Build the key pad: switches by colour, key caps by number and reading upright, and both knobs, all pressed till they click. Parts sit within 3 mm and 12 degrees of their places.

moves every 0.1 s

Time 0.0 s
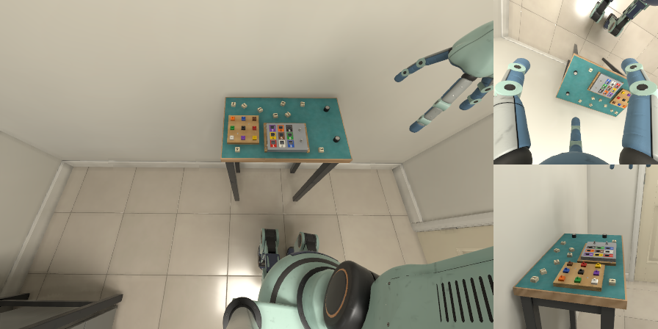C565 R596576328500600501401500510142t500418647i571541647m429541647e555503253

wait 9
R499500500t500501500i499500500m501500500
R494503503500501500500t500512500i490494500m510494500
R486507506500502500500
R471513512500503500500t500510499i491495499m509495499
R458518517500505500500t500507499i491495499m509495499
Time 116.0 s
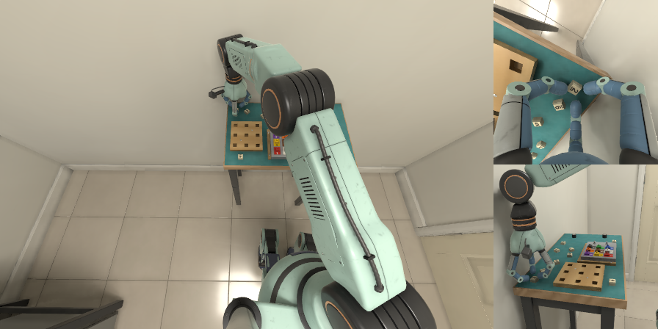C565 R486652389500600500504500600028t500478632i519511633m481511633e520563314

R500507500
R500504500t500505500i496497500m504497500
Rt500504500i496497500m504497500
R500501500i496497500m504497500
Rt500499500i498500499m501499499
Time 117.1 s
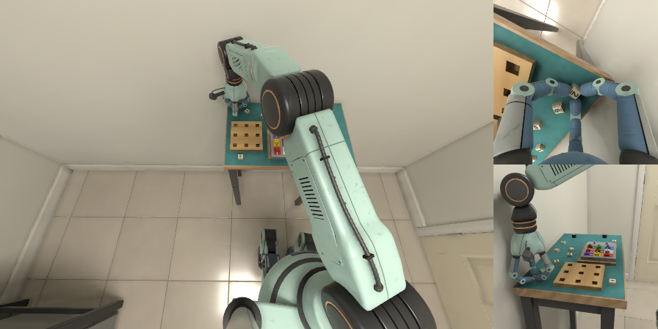C565 R486653389500600500504500600017t500483632i514508633m486508632e520564314

R505475495500499500500
R512471488t500504498i494497496m505497497
R523480476500498500500t500503499i495498497m504498498
R532493466500497500500
R538499460499497500500
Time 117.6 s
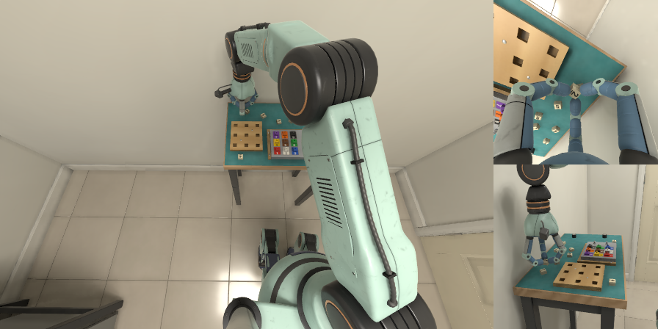C565 R495643379499600501501499600017t500483632i514508633m486508632e526545307

R539500458499497499500t500503498i494497496m505498497
R540500457499497499500t500504498m506497497
R540500457499497500500t500505497i493496495m506497496
R540499458499497500500
R539499457499497500500
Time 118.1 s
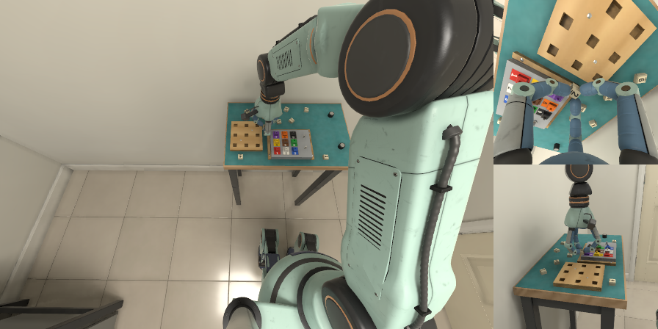C565 R517643357499600501496499600017t500483632i514508633m486508632e538525294

R539500458499497499500
R536501462499498499500
R527502472499498500500
R516504482
R507504492t500503498i495498497m504498498
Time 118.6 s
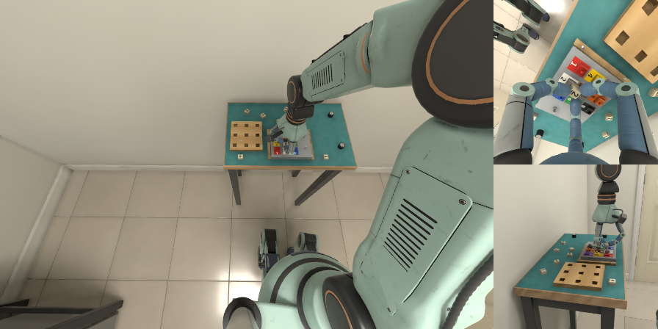C565 R533644339499600500491500600017t500483632i514508633m486508632e546517284

R502503498
R500502500500500499500
Ri495497497
hold
hold
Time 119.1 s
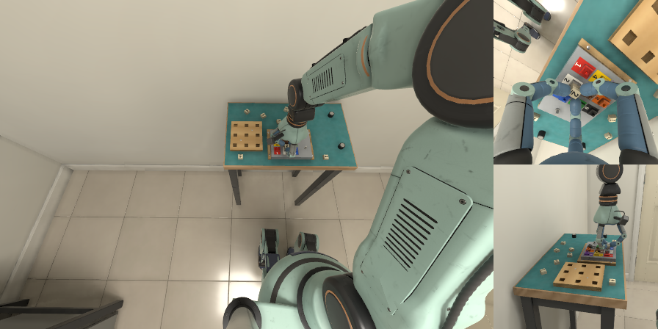C565 R534645339500600500491500600017t500483632i514508633m486508632e546517284

hold
R501500500500499500500
R501501500
R501502500500499500500
R500503500
R500505500
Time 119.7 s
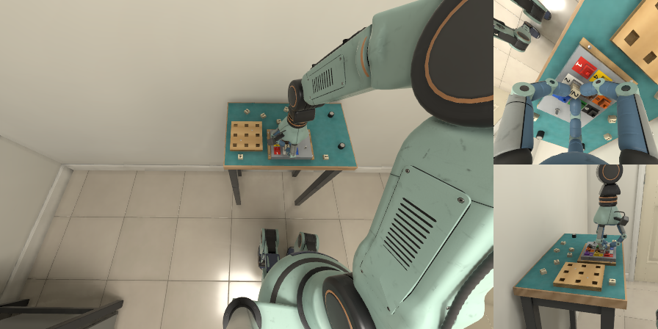C565 R534645339500600500490500599017t500483632i514508633m486508632e546517284

R500507500
R500507500
R500508500t500504498i494497496m505497497
R500508499
Ri493497496m507496496
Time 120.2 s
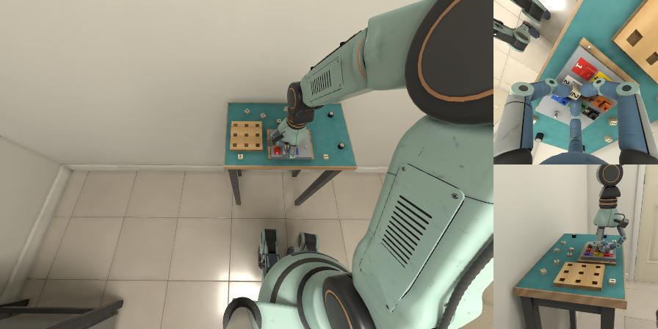C565 R534647339500600500490500599017t500483631i515508631m486508631e546518286

hold
Rm507496497
R500506500t500503499i494497498m505497498
R500502500t500501500i498499500m502499500
R500498500t500499500i501501500m499500500
R500498500t500497500i503502500m497502500
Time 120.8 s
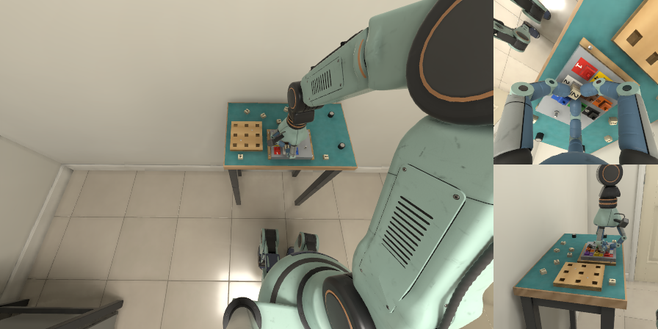C565 R534647339500600500490500599018t500482631i515508631m486508631e546518285

R500497500
R500492500m497502500
R500488501t500498501i502502501m498502501
R503491507m498501501
R508497515500501500500
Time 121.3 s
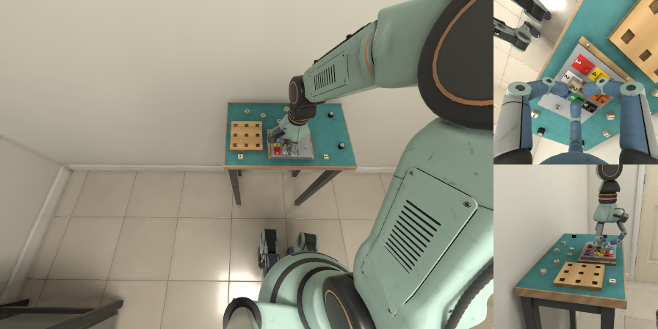C565 R534643340500600500490500599026t500479632i518510632m482510632e546516284

R516500530501503500500t500499501i501501501
R523500542502504500500
R527500549502505500500
R528501551502505500500
R528501552503505500500
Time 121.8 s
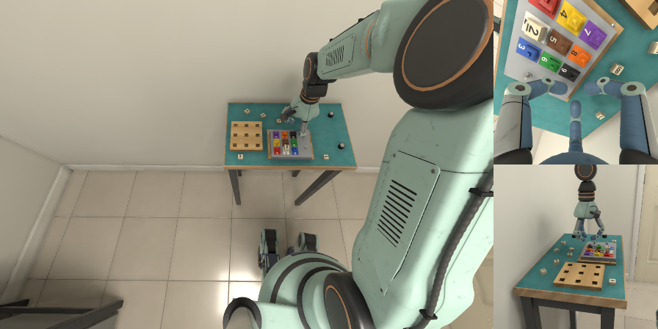C565 R546643362500600502497498600028t500478633i519511633m481510632e550525295

R528502551503504500500
R527506550503504500500
R525512547503504500500
R519515535502503500500
R512514521502502500500
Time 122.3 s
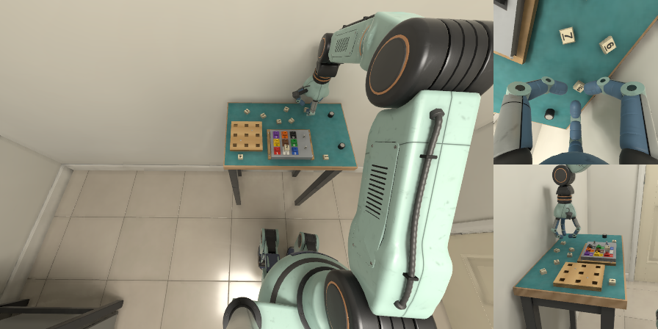C565 R559647387499600505505495600028t500478633i519511633m481510632e556542309

R505510510
R501506503
hold
hold
hold
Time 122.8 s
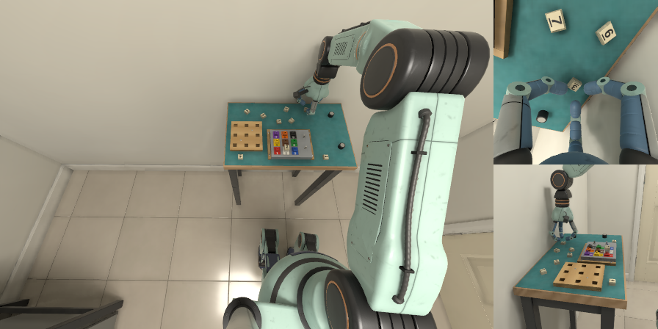C565 R560650390500600507505493600028t500478633i519511633m481510632e557545311

hold
hold
R500504500
R500507501
R499509501
R499509500t500505500i496497500m504498501
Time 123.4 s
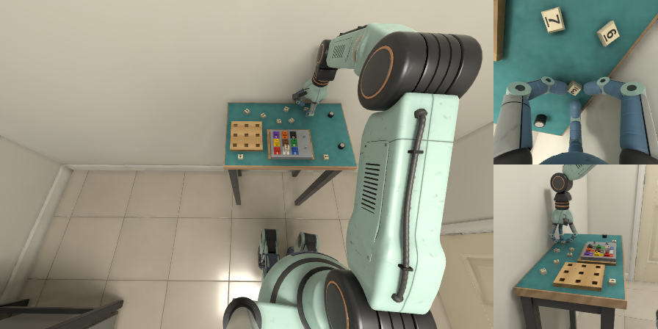C565 R560653390500600507505493600028t500478633i519511633m481510632e557546311

R500507500
R501504500t500505500i496497500m504498500
Rt500504500i495498500m505497500
Rt500504500i495498500m505497500
Rt500499500i498499499m502499499
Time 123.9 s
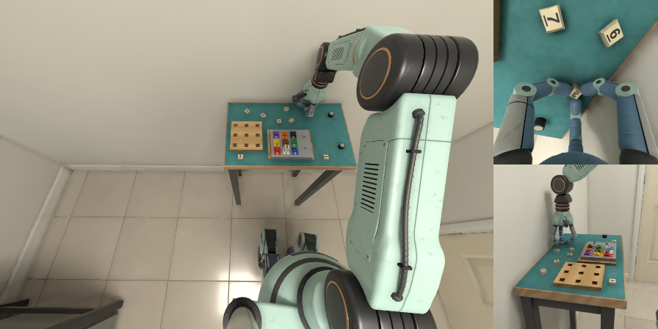C565 R560654390500600507505493600017t500484633i515508634m486508634e557547312

Rt500501498i496497496m504498496
Rt500503496i493496494m507496494
Rt500504497
R499499500
R499492500m507497496
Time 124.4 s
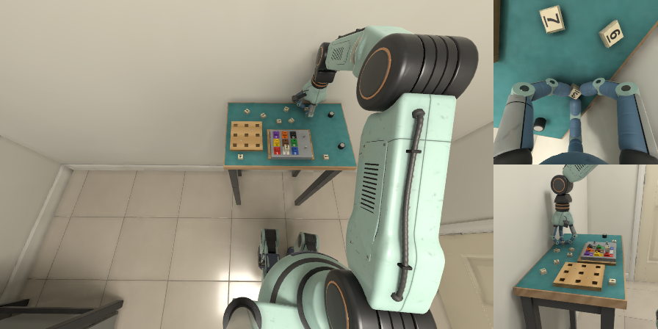C565 R560654390500600507505493600017t500483632i515507633m486507632e557547312

R500484499500499500500
R498473493499495500500
R494467485499488499500
R488476471499476499500
R484491457498466500500
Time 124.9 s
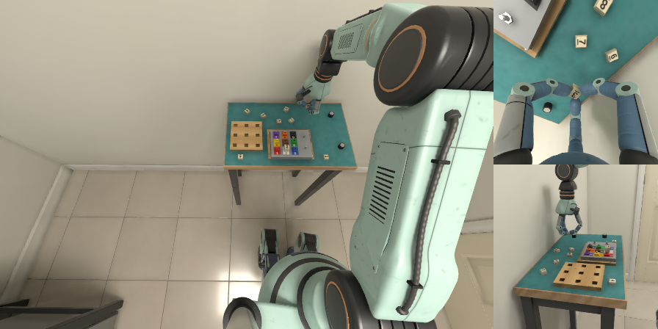C565 R557641381499600506479494598017t500483632i515507633m486508632e555536305

R482499450498461500500
R480500448499459500500
R479500447499457500500
R480500447498457501500
R481500449498458501500
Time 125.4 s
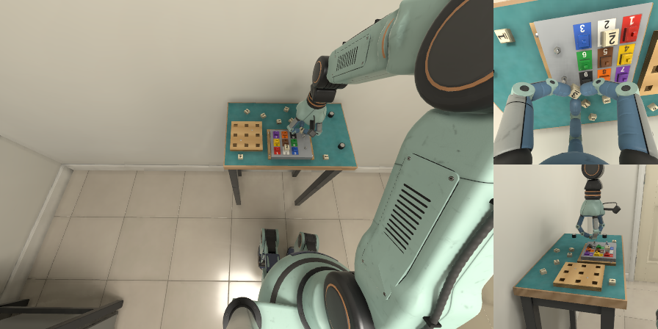C565 R547642355496600503421495561017t500483632i515507633m486508632e552521290

R483499453499458501500
R487499466500459502500
R492501479500462502500
R496505490499472501500
R499508497499483501500
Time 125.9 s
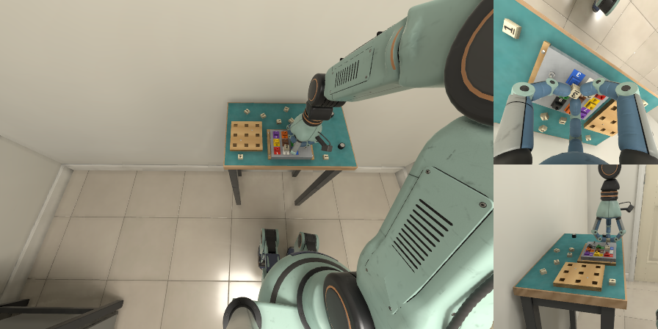C565 R542642338494600500400494497017t500483632i515507633m486508632e550515282

R500507500499491501500
R500504500
R500502500500500500500
hold
hold
Ri492496494
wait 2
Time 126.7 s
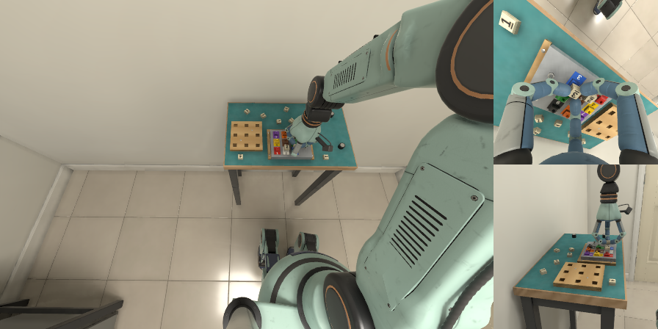C565 R542645338493600498401493489017t500483632i515507633m486508632e551516284

R500501501500502500500
R500501501500504500500
R500502500500504500500
R500504500
R501506500
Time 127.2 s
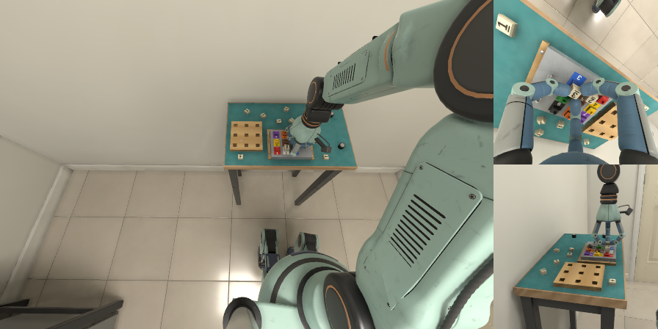C565 R541645338493600499400493494017t500483632i515507633m486508632e550517284

R501507500
R500507500
R500508500
R500508500
Ri492496496
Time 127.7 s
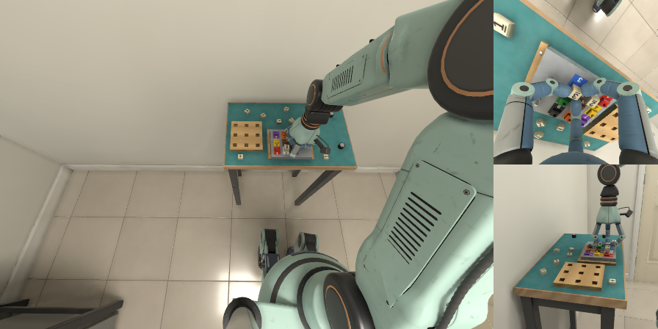C565 R542647339493600499400493494017t500483631i515508631m486508631e550518286

hold
hold
R500502500t500502500i496498499m504498499
R500498500t500500501i499500500m501500500
R500498500t500498500i502501500m498501500
R500498500t500496499i503502499m497502499
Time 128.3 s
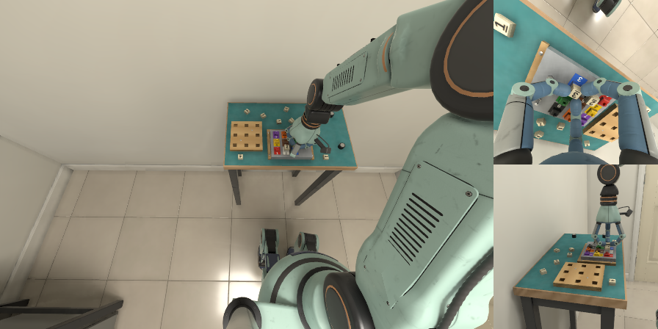C565 R542646338493600499400493494018t500483632i516508632m486508632e550517285

R500492500m497502500
R499487500t500498500i502501500m497502500
R493490499500498500500t500498501i501501501m497501501
R485496499500496499500t500500501i501501501m499500501
R470500498501492499500t500500501i499501501
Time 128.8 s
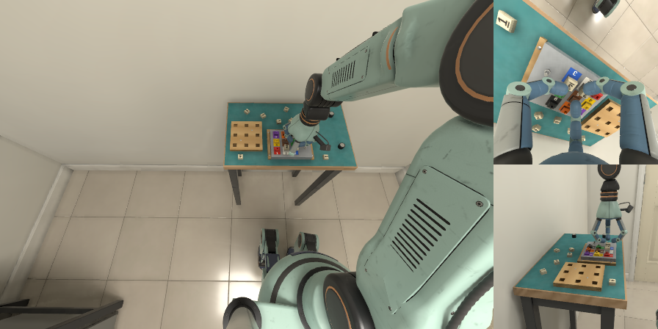C565 R538642338494600499401494491026t500479632i519510632m482510632e549515282

R457501496501489498500
R451500494501487498500i499500501
R449500495501487499500
R448500495501487499500
R449501495500486498500
